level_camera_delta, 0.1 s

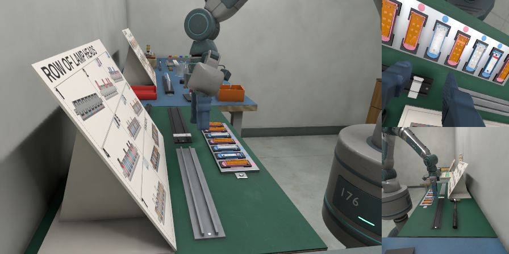R 37 255 692, 3 99 -16, 23 -16 -96, 54. Base. Camera 310, 1 35 94, 100 -2 0

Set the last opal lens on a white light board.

R486501516499446499500 B500500500
